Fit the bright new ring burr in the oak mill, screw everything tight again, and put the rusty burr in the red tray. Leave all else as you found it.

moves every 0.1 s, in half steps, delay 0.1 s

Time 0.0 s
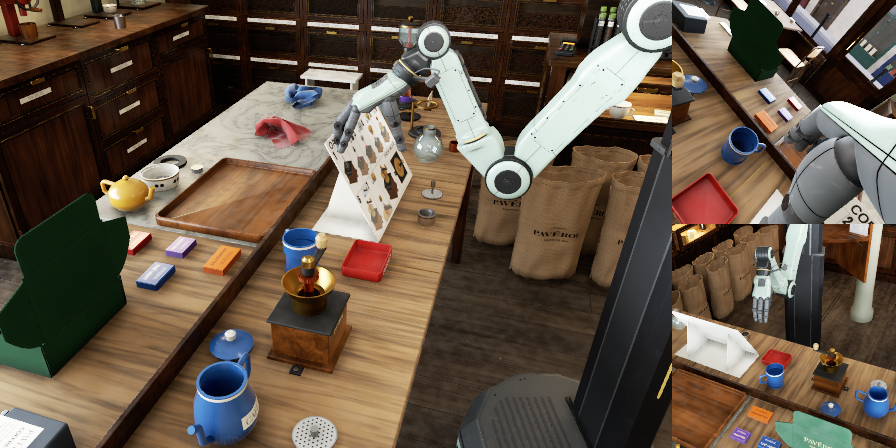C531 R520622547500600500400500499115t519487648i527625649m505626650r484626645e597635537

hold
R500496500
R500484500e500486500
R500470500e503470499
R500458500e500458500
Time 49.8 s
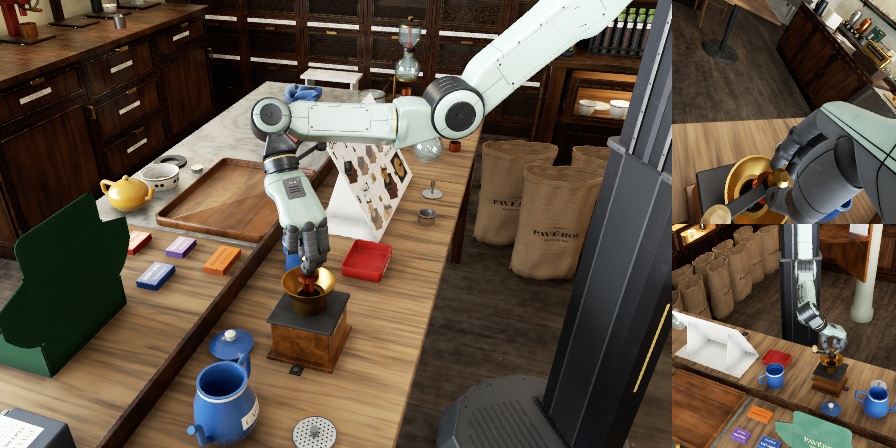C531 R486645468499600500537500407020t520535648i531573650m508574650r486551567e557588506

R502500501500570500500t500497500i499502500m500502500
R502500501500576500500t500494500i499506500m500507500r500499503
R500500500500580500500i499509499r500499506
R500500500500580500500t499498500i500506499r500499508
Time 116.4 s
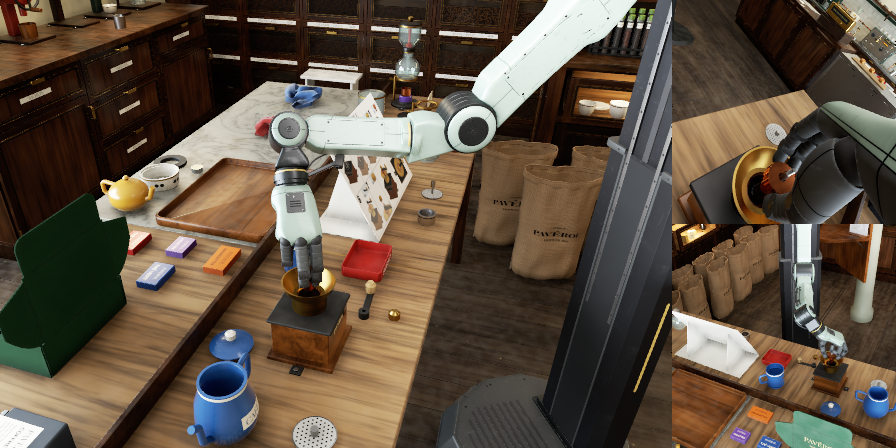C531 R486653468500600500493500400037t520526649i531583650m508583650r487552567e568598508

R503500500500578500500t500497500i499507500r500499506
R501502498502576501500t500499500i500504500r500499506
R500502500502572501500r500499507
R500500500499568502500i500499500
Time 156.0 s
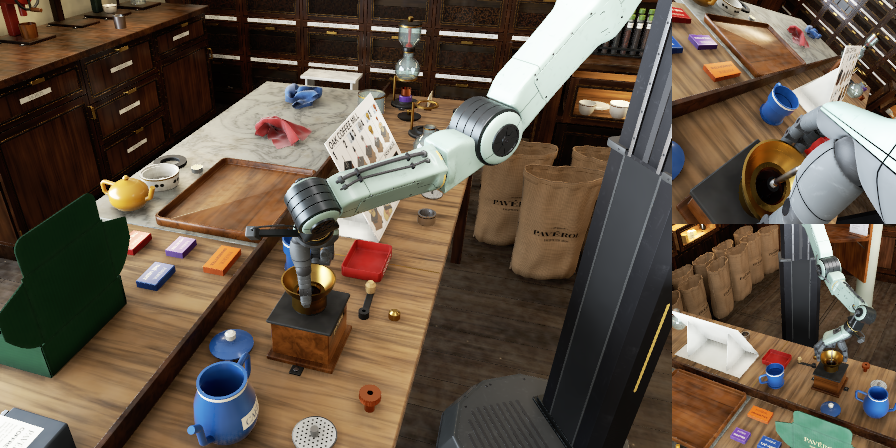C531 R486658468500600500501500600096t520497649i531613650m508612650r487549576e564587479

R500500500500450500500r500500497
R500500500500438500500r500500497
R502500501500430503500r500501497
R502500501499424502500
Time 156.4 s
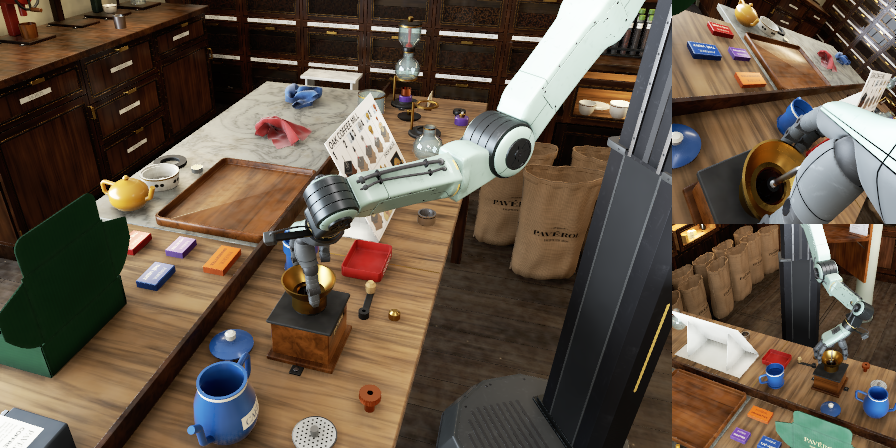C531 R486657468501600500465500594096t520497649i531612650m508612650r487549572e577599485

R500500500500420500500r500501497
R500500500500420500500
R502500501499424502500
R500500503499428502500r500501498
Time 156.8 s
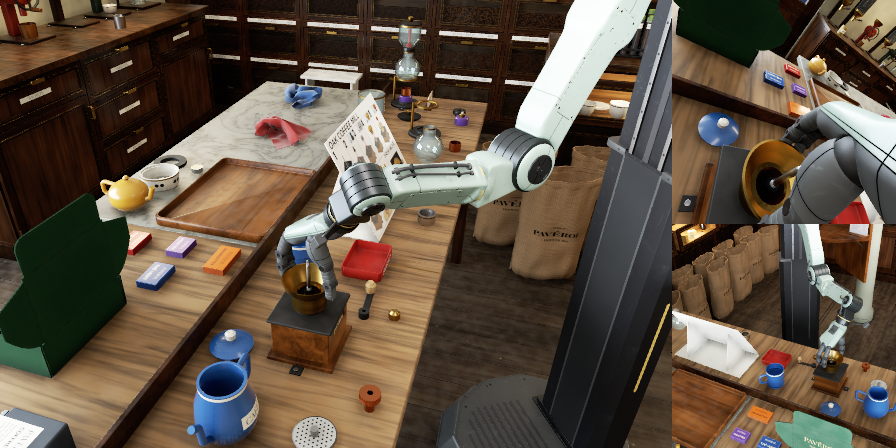C531 R486657468501600500418500558096t520497649i531612650m508612650r487550569e590609495

R499500502499432502500
R499500502499436502500
R499500502499438502500
R499500502498438499500
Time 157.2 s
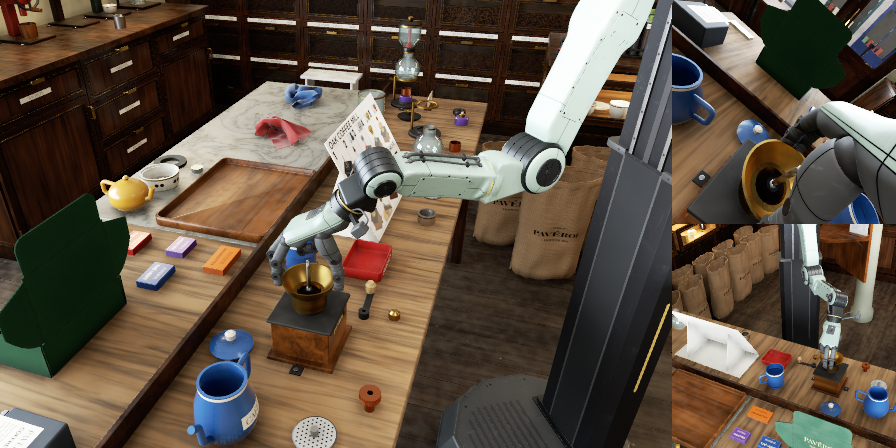C531 R486657468500600501401500511096t520497649i531612650m508612650r487551567e596612502

R499500502498438499500
R499500502499440502500
R499500502499442502500
R499500502498440499500
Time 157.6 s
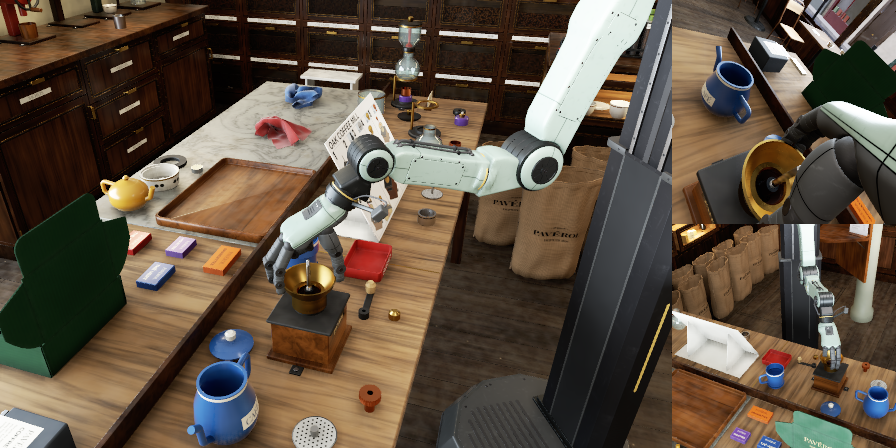C531 R486657468500600501406500465096t520497649i531612650m508612650r487551567e595612506

R499500502498438499500
R499500502498438499500
R499500502498436499500
R499500502498434499500
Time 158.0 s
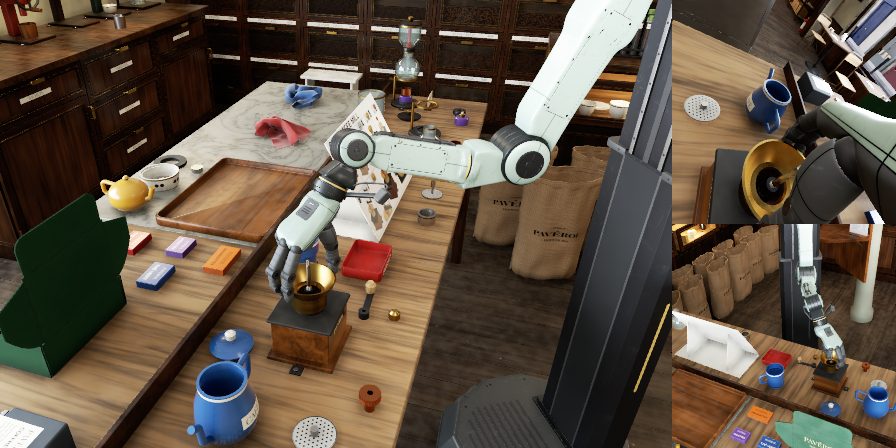C531 R486657468500600501432500427096t520497649i531612650m508612650r487551567e586609508

R499500502498430499500
R497498500498426499500
R497498500501422498500
R497498500501424498500
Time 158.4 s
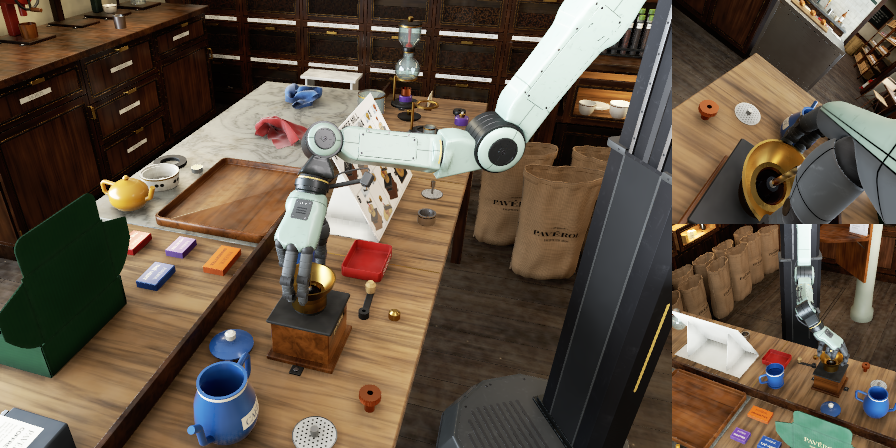C531 R486657468499600500480500402096t520497649i531612650m508612650r487551567e571600508

R499498502498432499500
R499498502498438499500
R500492500500454497500
R498482499501478498500
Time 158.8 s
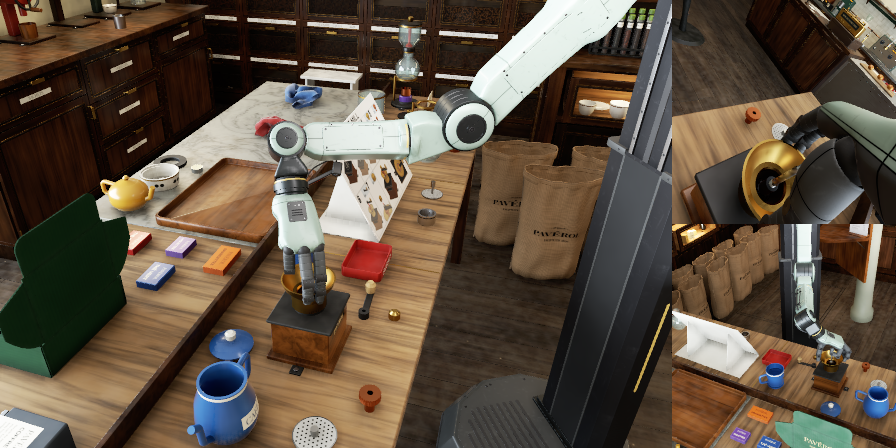C531 R486657468499600500529500404096t520497649i531612650m508612650r487551567e556588506

R498470499501498498500
R502458501500510500500
R502446501500518500500
R502434501500524500500
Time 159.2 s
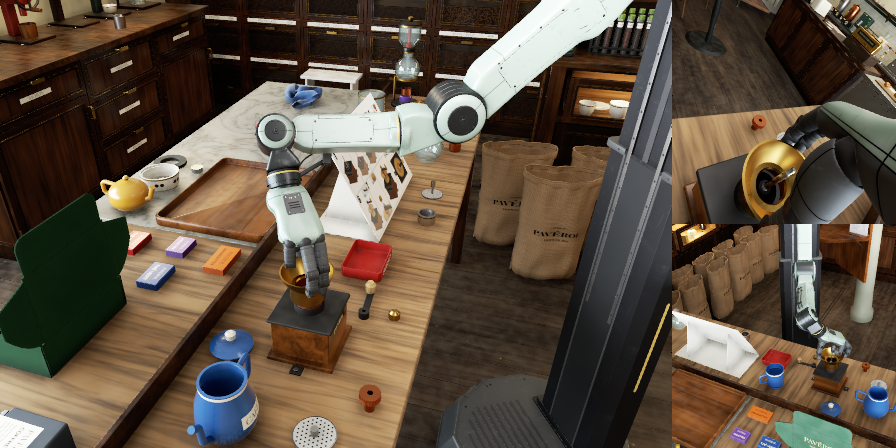C531 R486650468500600500529500404096t520497649i531612650m508612650r487551567e558590507

R500428500500528500500
R500428500500528497500
R500436500500524497500
R500450500500520500500
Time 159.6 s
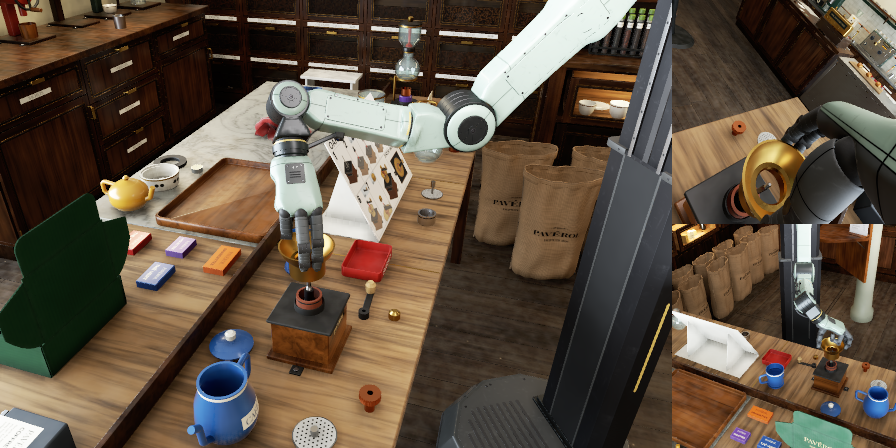C531 R486634468500600500509500400096t520497649i531612650m508612650r487551567e562593508

R500468500500512500500
R500486500
R500496500
hold
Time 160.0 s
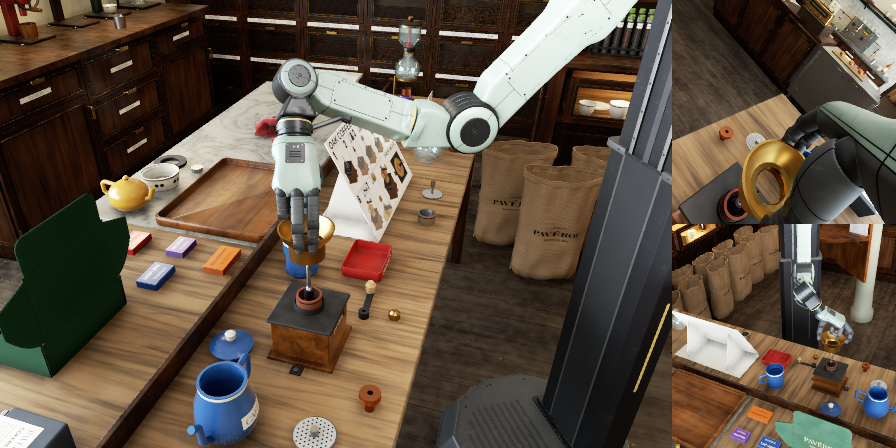C531 R486629468500600500502500400096t520497649i531612650m508612650r487551567e563594508

hold
R513494495500504500500
R532492489500510500500
R558512480500516500500
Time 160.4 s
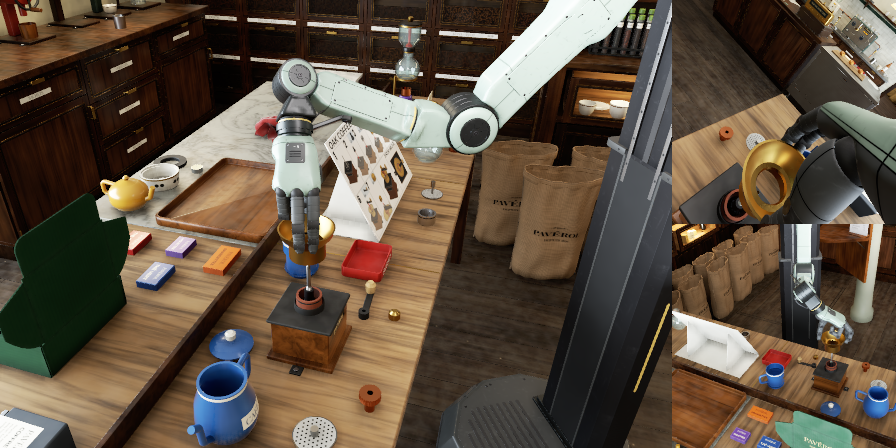C531 R488628467500600500500500400096t520497649i531612650m508612650r487551567e566596508

R578536472500520500500
R586556468500522500500
R582566470500524500500
R572578475500524500500
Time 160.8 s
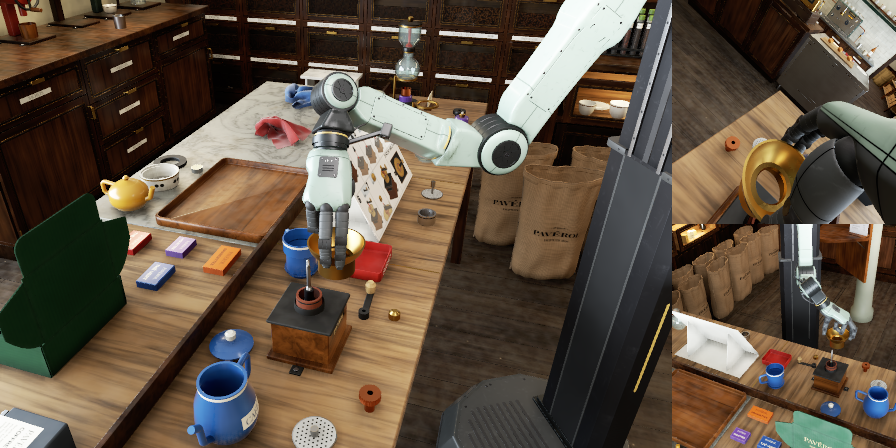C531 R505637461500600500484500401096t520497649i531612650m508612650r487551567e587609507

R561588479500522500500
R546598484500522500500
R534604487498524499500
R523606492498524499500
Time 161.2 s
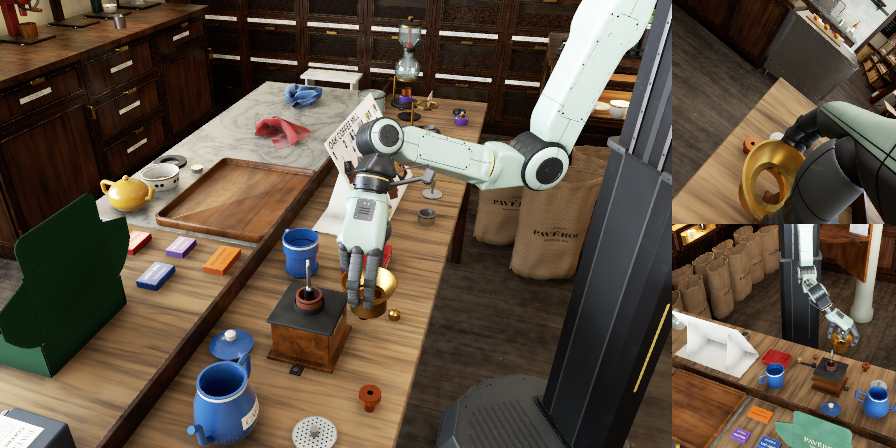C531 R517660457501600500464500407096t520497649i531612650m508612650r487551567e605615509

R515604496499522502500
R507590500500520503500
R502572501500516503500t501516501r499501500
R500550500
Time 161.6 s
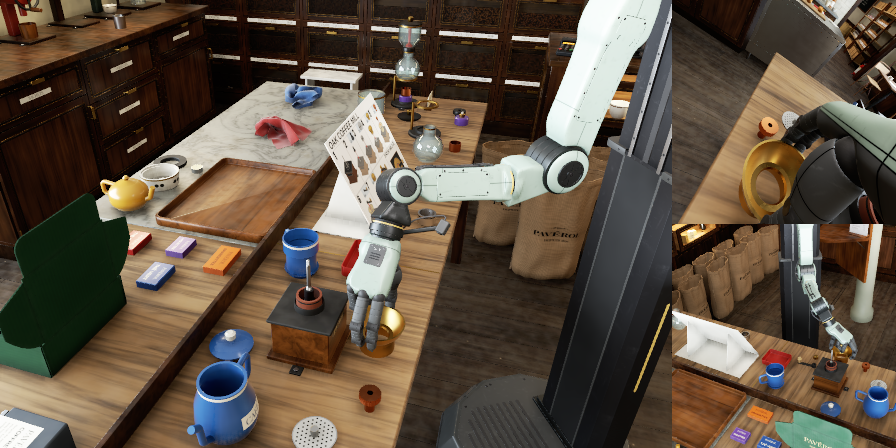C531 R520679456500600500451501413096t520497649i531612650m508612650r487551567e612617510

R498530499
R497512500
R500502500500500500500
hold
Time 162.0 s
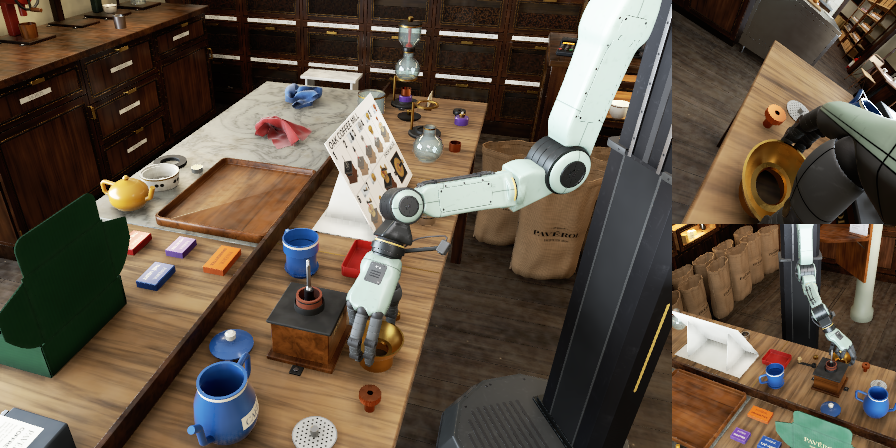C531 R520684456500600500450500413096t520497649i531612650m508612650r486552567e612617510

hold
Rt501512502i499493501m500494500
Rt500504500i500498500m500498500
Rt500499500i500501500m500501500
hold
R500490500i500501500m500501500
R500478500t500500501i500501500m500501500
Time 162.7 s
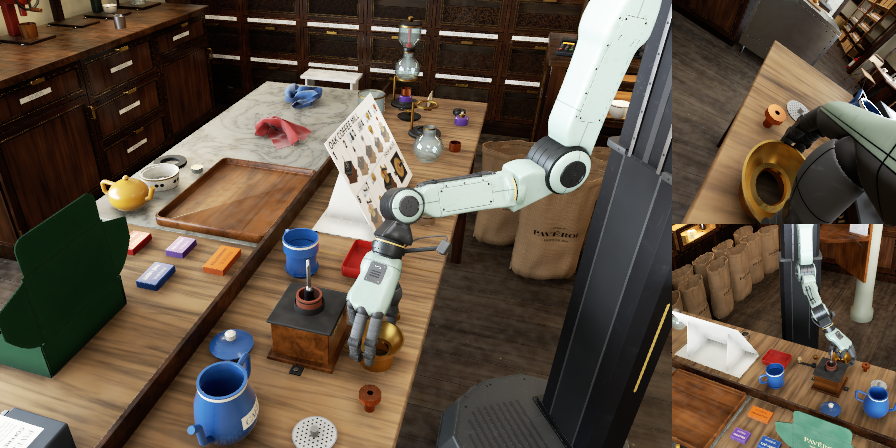C531 R520683456500600500450500414100t520495648i531614650m508614650r486552567e612617510

R500472500t500498500i500503500m500503500
R500472500t500494500i500508500m500509500r500499503
R500484500t500494499i500508500m500511500r500499506
Rt500497499m500507500r501499506
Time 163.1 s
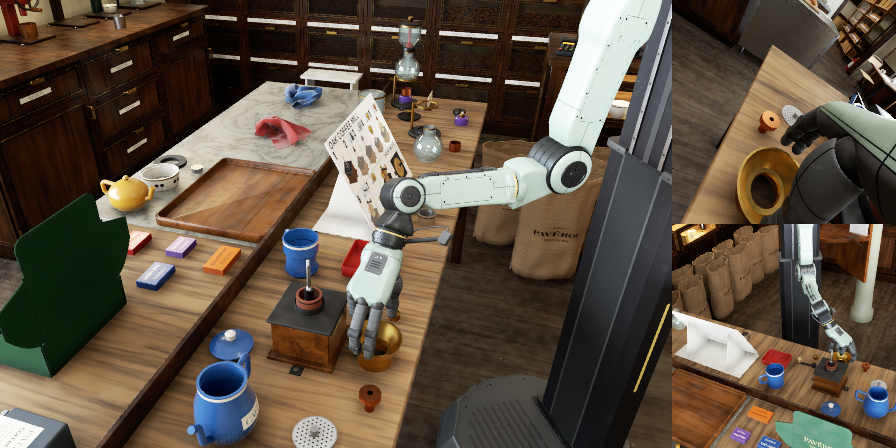C531 R520678456500600500450500414113t520489648i531621650m508622650r486551570e613617510

Rm500502500r501499507
Rm500499500r500499506
R499498502t499505501i499497500m500498500r500498506
R492490504500502500500t499508501i499493500m500495500
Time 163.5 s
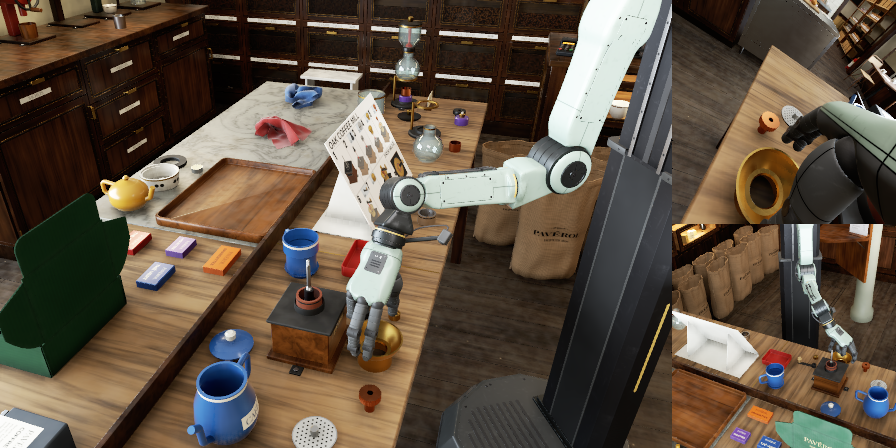C531 R519678456500600500450500414114t520490648i531622650m508623650r486549578e612617510

R484478506500504500500t500511501i500491500m500492500
R471462509500508500500t500511500i500490500m500490500
R461448514500512500500t500511500i500490500m500489500
R454438517500514500500t500511500i500489500m500489500
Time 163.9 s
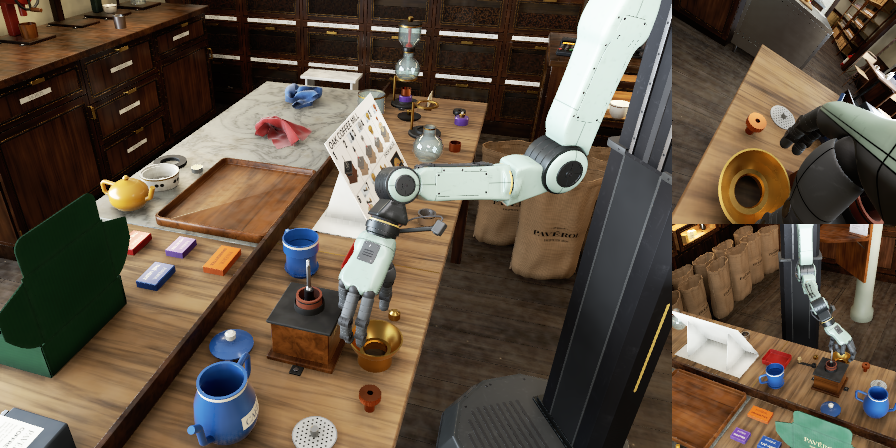C531 R514671458500600500445500417088t520504649i531610650m508612650r487548580e609616510

R448434517500516500500t500511500i500489500m500489500
R447432519500518500500t500505500i500494500m500489500
R447430519500516500500t500503500i500494500m500495500
R447432519500516500500t500503500m500495500
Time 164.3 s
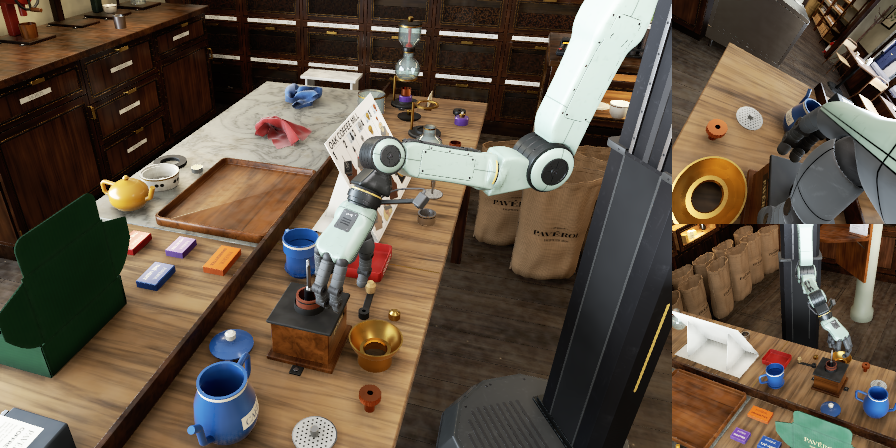C531 R502656462500600500435500424068t520513649i530600650m508600650r487548580e600614508

R447434519500516500500t500501500i500498500m500499500
R448438517501516498500t500507500i500497500m500496500r500500498
R451444517500516500500t500501500i500499500m500498500r500501500
R458458514502512501500t500504500i500497500m500497500r500500499
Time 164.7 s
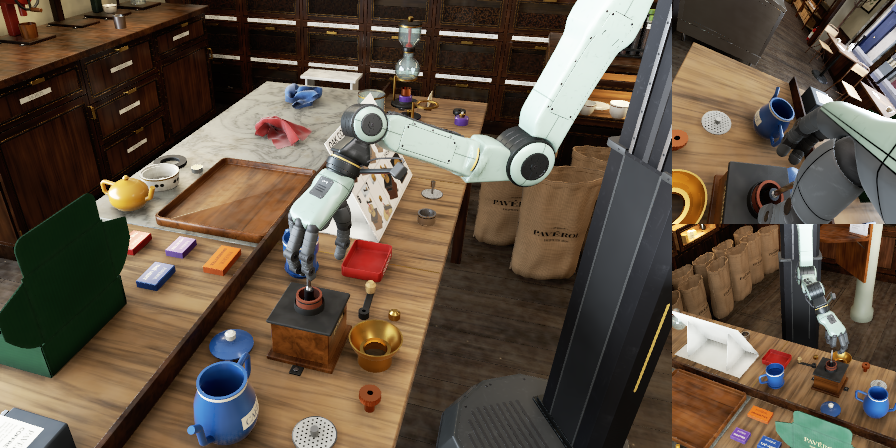C531 R490641467500600500425500434060t520517649i530596650m508597650r487549579e590611507

R468474511502508501500t500498500i500501500m501500500r500500501
R483500507500506500500m500501500
R492524504500508500500m500501500
R499550502500510500500
